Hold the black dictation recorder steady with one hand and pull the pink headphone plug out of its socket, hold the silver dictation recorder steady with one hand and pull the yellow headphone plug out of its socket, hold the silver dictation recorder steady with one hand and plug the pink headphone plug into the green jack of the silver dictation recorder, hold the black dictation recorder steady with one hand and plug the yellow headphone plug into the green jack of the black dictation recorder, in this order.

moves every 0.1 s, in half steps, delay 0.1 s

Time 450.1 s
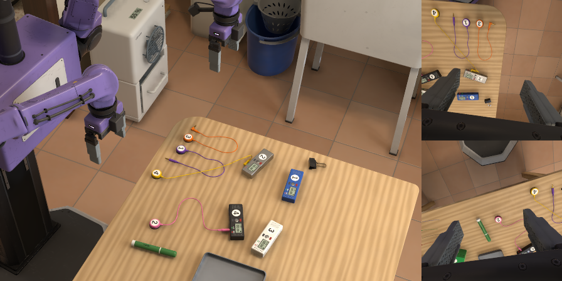C547 R444826542500600500549500587094e383761485 L517811611500600500549500587094e434745610

hold
R500504500 L500506500
R500518500e500518500 L500518500e500518500
R500538500e500536500 L500536500e500536500
R500556500e501552498 L500554500e500552500
R500564500e503558500 L500564500e501556498
R500564500e501558498 L500564500e501556498
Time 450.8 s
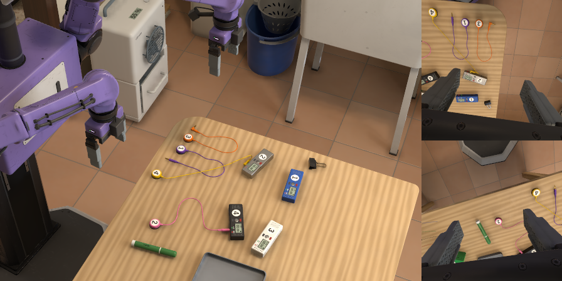C547 R444831542500600500549500587094e383766484 L517816611500600500549500587094e434750610

R500558500e501556498 L500560500e500556500
R500554500e500556500 L500554500e500554500
R500544500e497552500 L500546500e499554502
R500530500e496540502 L500530500e498542503
hold
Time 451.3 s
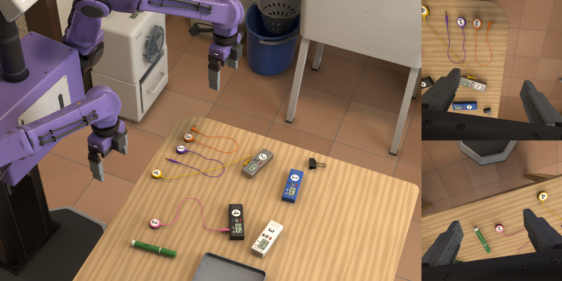C547 R444843542500600500549500587094e384778484 L517829611500600500550500587094e434761610

hold
hold
hold
hold
R519506494498496493460 L499504492498492503466
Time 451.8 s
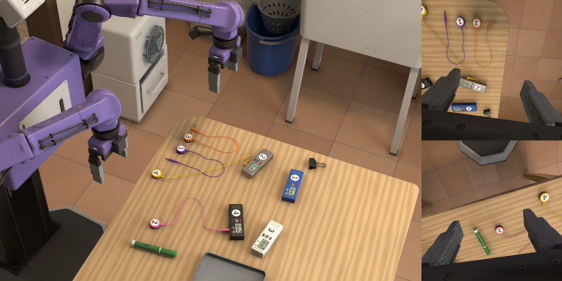C547 R444845542500600500549500587094e383781485 L517830611500600500549500587094e434764610

R541510488496490485460 L499510482496482509500
R574518480493482475460 L499516467491468516500
R603524471490474466463 L503524455487456521500
R630532464488468456500 L504530444484444525500
R650532461488462449500 L503532435483438530500
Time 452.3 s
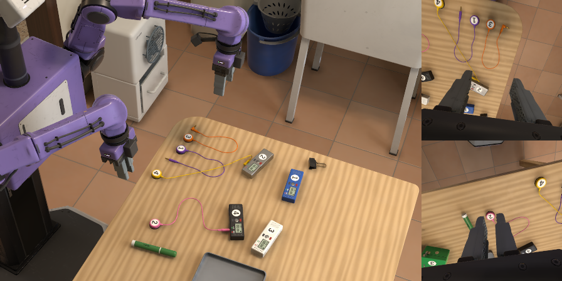C547 R457848538515599497540497592017e386782485 L517833606492599494532508594060e437765611

R658534460486460445500 L501534431482434531500
R658534460487460443500 L502532430482434531500e545520503
R656538460487462446500 L505532429480432530500
R652546462489466450500 L506532428480432530500
R646558463491472458500 L506532428480432530500
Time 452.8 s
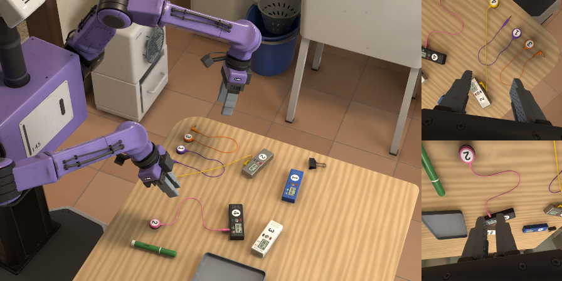C547 R489856530550586497511496599017e394790483 L518840591478594474482522596060e447769612

R636570466492478467500 L508532429480432530500
R617576469495486479500 L509532430480432530500e524514501
R596576474497492488500 L509532430480432530500e520514497
R570562479 L509532430480432530500e515512493
R548546486 L509530430480432530500e512510494
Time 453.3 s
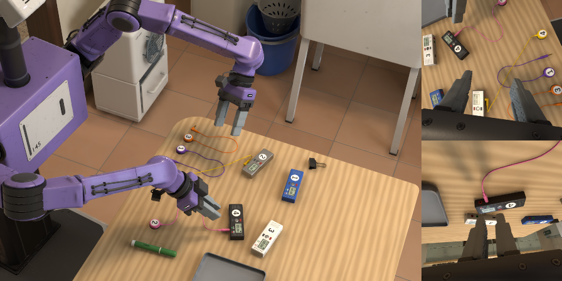C547 R514870524565576501498500600017e406804485 L519847576477583450434524571060e453772612

R526526492 L511530431480432530500e509508492
R512512497 L512530429480432530500e505508489
L515534429480432530500e503510485
L517540423480434530500e503514480
L519558410484440528500
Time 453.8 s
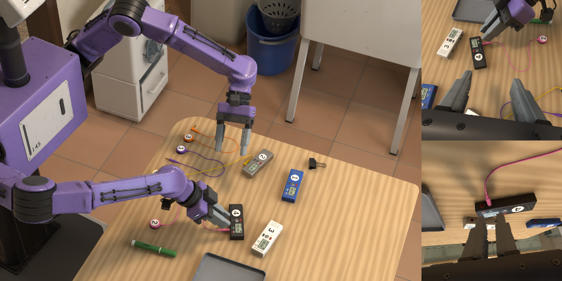C547 R519875522566576501498500600017e410810488 L522853561489571430405512528060e455774610

L520576395486450522500
L518586394492466514500
L514586403495480506500e527560450
L510568428e521552458
L505550449
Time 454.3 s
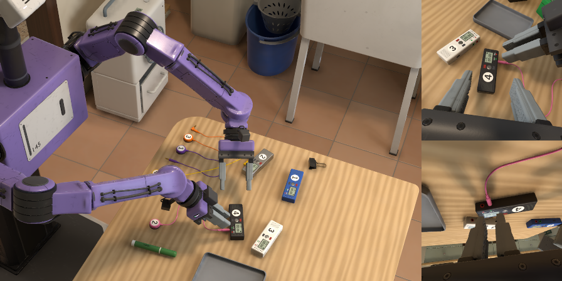C547 R519875522566576501498500600017e410810488 L526869541500564424400499499060e459783603

L503526472
hold
L501502496
hold
hold
hold
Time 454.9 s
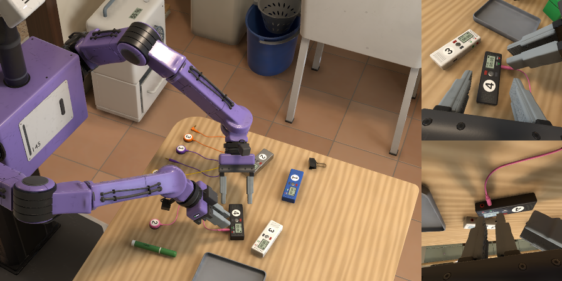C547 R519875522566575501498500600017e410810488 L526874536501564423400500498060e461788599

R500512500 L499514502
R500526500 L499526502
R500536500 L499542502
R501536498 L502546501
R501532498 L502544501
R500526500 L500536500
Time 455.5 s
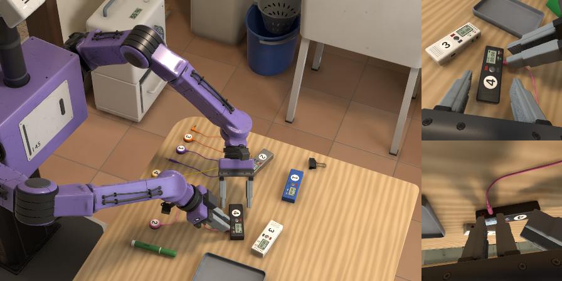C547 R519880522566576501498500600017e411812488 L526879536501564423400500498060e463791598

R499518502 L500522500
hold
hold
hold
R500500500500500500483 L500500500500500500460
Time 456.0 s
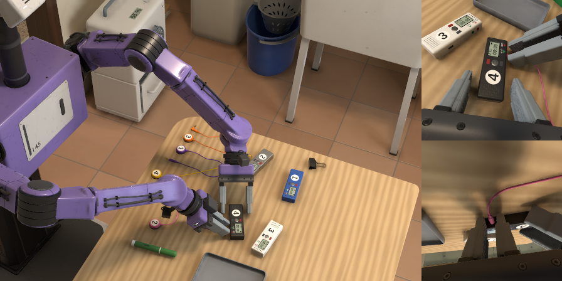C547 R519883522566575501498500600017e412813488 L526884536501564423400500498060e465794598

L500500500500500500460e496502495
L500500500500500500460e496502495
L498500499500500500490e496502495
L498500499500500500490
L498500499500500500490
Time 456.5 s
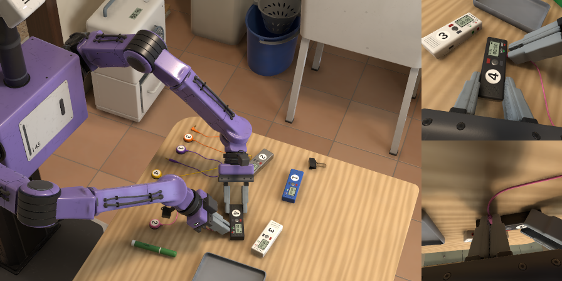C547 R519883522566575501498500600006e412814488 L526884536502564423400500498037e465794598

hold
hold
hold
L500500500500502500500
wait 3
R497500500 L500500500500498500500
R496500499 L503500500
R493500500 L504500501500496500500
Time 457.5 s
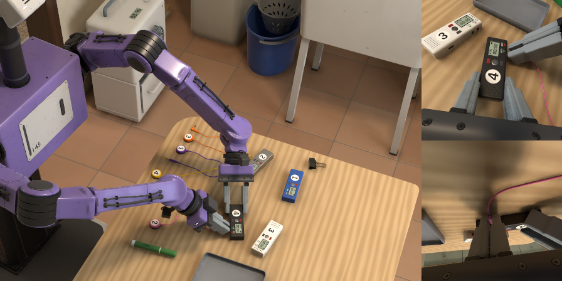C547 R519883522566576501498500600006e412814488 L526884536501564423400500498037e465794598

R490500500 L506500499
R487500501
R483500500 L504500501
R474500498 L503500500500498500500
R468502494 L502500501
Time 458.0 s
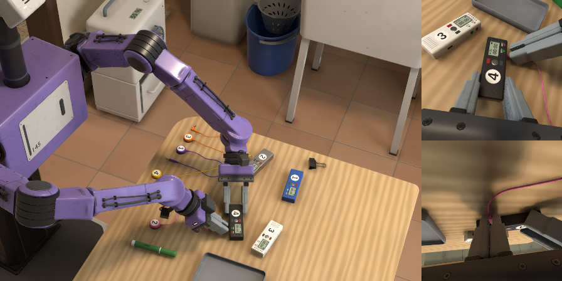C547 R518883522566575501498500600006e411813487 L526884536501564423400500499037e465794598

R467504484 L500500500500500500500
R476506475
R484506478
hold
hold
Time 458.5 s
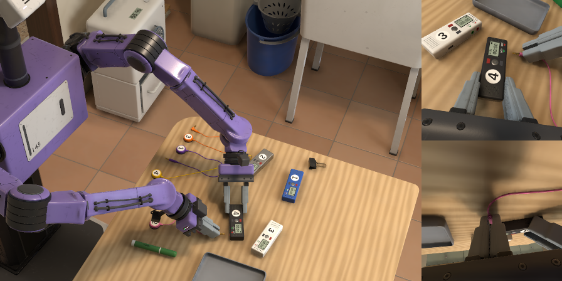C547 R513884519566575501498500600006e407812483 L526884536501564423400500498037e465794598

hold
R500500500500500500510 L500500500500500500517
hold
hold
hold
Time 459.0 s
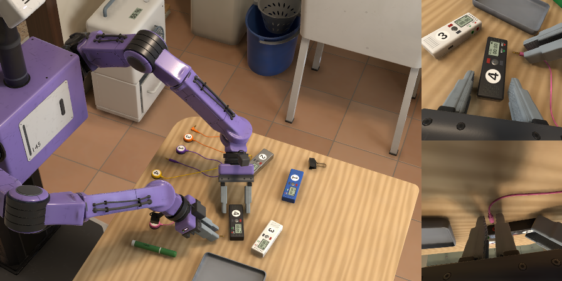C547 R512884518566575501498500600016e406812483 L526884536501564423400500498054e465794598

R500496500 L500496500
R500482500 L500478500
R502462504 L501458506501502498500
R508444523 L514440532505512496500e494474515
R518436550500500497500 L526438566511526495500e510482527
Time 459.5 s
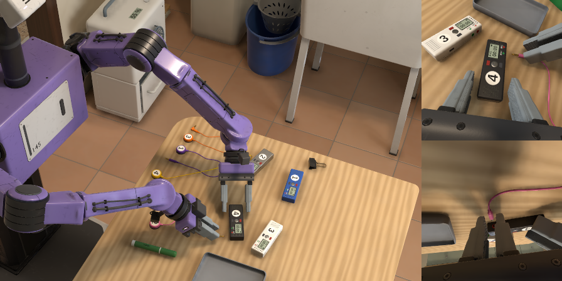C547 R512882518566575501498500600016e406810483 L526881536501564423400500499054e464792598

R533452591501500496500 L545456608518544493500e536506542
R546478623500500493503 L557482639523556492506e560532554
R555498642500498493500 L567502659526562492500e573556563
R557504649499498492500 L570508665529564491500e576570568
R556504650499498492500 L564508659529560491500e572580568
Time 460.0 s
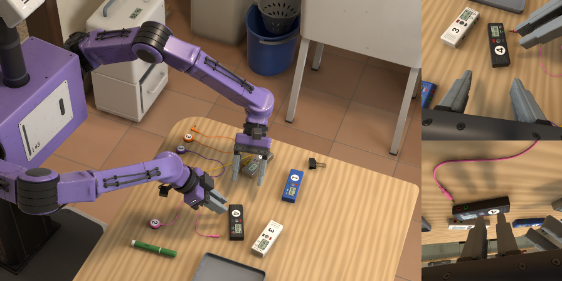C547 R519874536568573501498500600019e414807494 L535873557483573434404504528060e471794607

R552502649502498491500 L558506644526556492500e561588562
R547502639502498491500 L546506616520544493500e548580553
R543502621502498491500 L533506584514532495500
R534502592 L518504546510518497500
R524502565 L507502520
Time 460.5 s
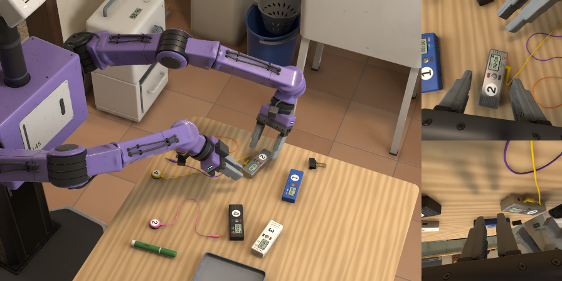C547 R530875566571570502497500600019e425814517 L547874585467584456421501561060e483810619

R513500537
L500500500500500500500
hold
hold
hold
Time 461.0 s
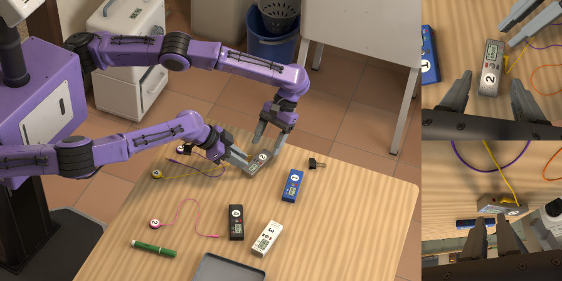C547 R533875575573569503496500600019e427817526 L548875587466585459423500564060e485813621

L500512497
L500524497
L500538497
L500544497
L500542500
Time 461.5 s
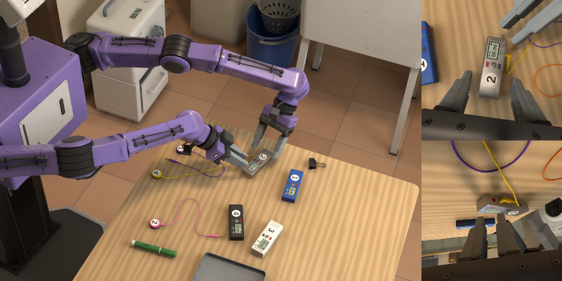C547 R533875575573569503496500600019e427817526 L548879587466585459423500564060e485815620

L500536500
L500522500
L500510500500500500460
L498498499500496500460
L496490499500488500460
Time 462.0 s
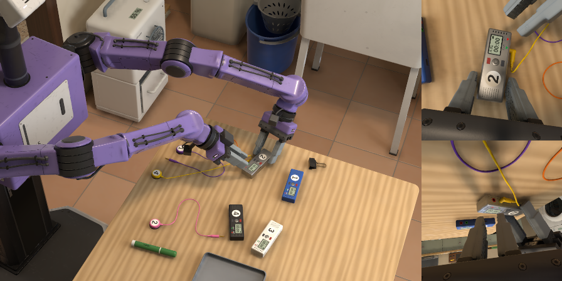C547 R533875575573569503496500600019e427817526 L548885587466585459423500564037e486818620

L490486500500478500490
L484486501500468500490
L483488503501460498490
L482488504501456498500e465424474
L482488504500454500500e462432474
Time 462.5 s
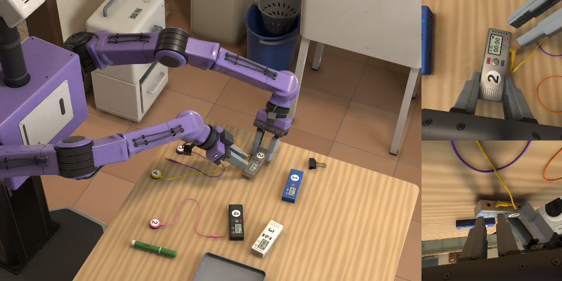C547 R533875575573569503496500600019e427817526 L546883587475585453412500547038e482807618

L482488504500454500490
L482490504500454500462
L482490504500454500500
L484492505502456501500
L485490507502460501500
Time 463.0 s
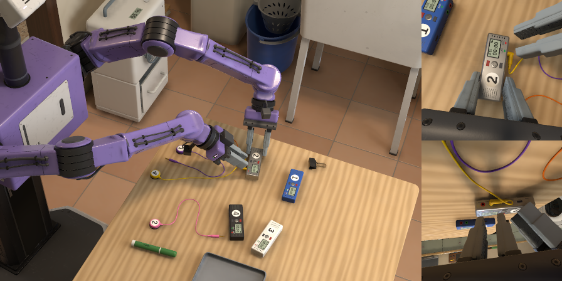C547 R533875575573569503496500600019e427817526 L542881588492585447401501515037e474794613

L486492505502468501500
L490494503500478500500
L494496501500488500500
hold
hold
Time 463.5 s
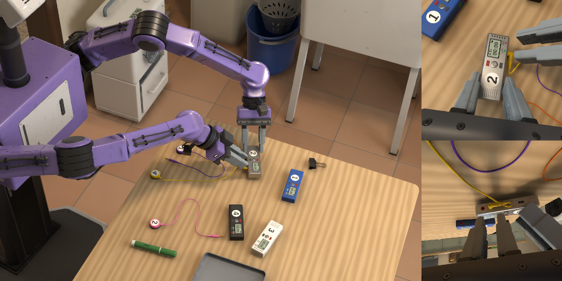C547 R533875575573569503496500600019e427817526 L540879589502585447400500497037e469787611

hold
L500506500
L498512499
L498514499
hold
L500502500498498499500
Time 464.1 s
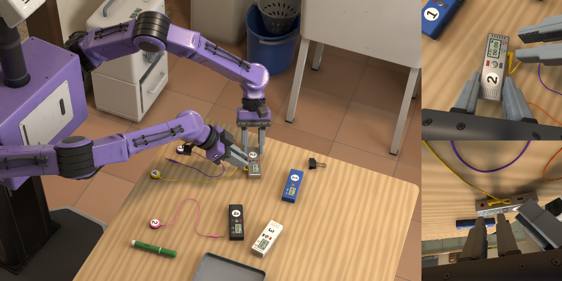C547 R533875575573569503496500600019e427817526 L540881589502585447400500496037e469788611

hold
hold
L500500500500500500500
L500500500500500500521
hold
hold
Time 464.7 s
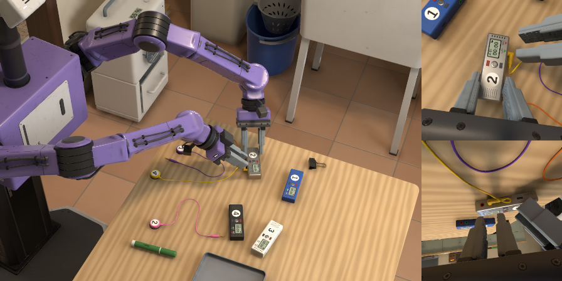C547 R533875575573569503496500600019e427817526 L540881589503585447400501496039e469788611

hold
L500492500496500499500e500498500
L499478502487500501500
L499464502480500500500
L499460502478502499503
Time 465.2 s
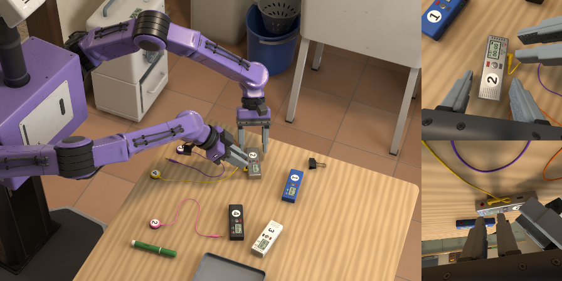C547 R533875575573569503496500600019e427817526 L540879589503583444400500495058e469788611

L499466502481502499500
L499480502
hold
hold
hold
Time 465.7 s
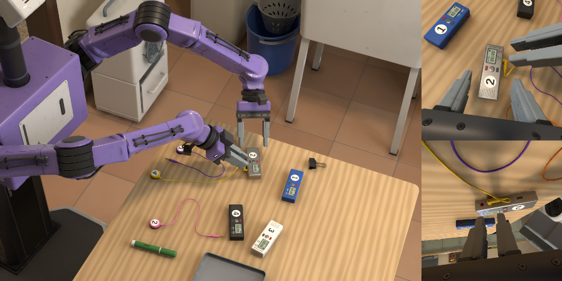C547 R533875575573569503496500600019e427817526 L540874589503577436400500496061e469785617

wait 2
L500512500
L500526500
L500540500
L500546500e516526495
L500544500e515524493
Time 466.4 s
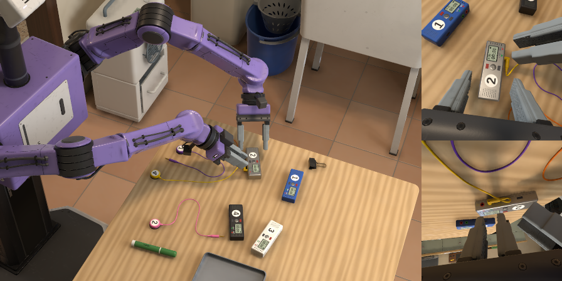C547 R533875575573569503496500600019e427817526 L540878589503577436400500496061e471786617

L500536500e512520494
L498522499500498500500
L500508500500498500460
L500492500499498502460
R500502500 L500478500500500500460
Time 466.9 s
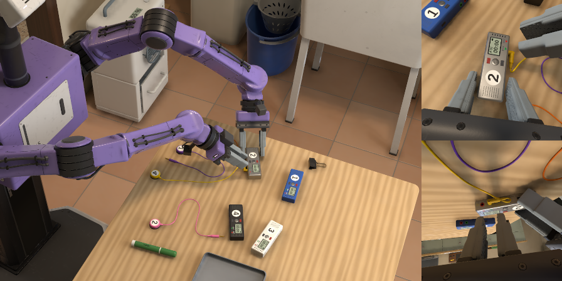C547 R533875575573569503496500600019e427817526 L540884589503577436400500496037e473790616

R500514500500500497500 L500470500500500500490
R497528500 L498470499500500500490
R497538500 L497478500500500500490
R497538500
R500526500
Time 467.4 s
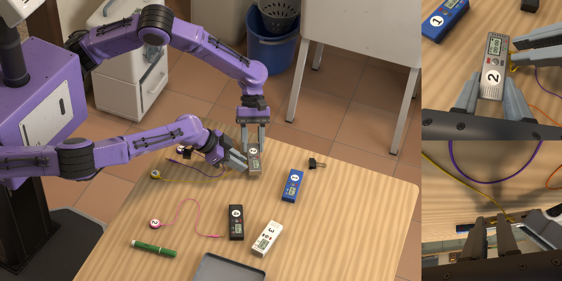C547 R533880575573568503496500600019e427819526 L540880589503577436400500495037e471787617

L500496500
hold
hold
hold
R500500500500500500481
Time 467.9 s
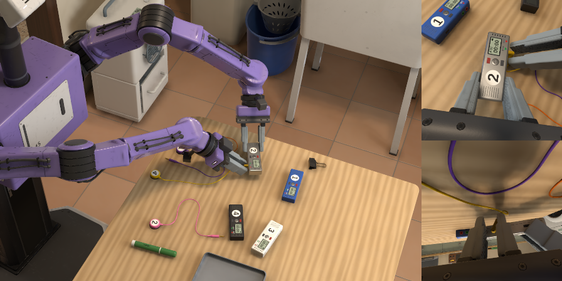C547 R533882575574568503496500600019e427820526 L540879589503577436400500495037e471787617

hold
hold
hold
hold
hold
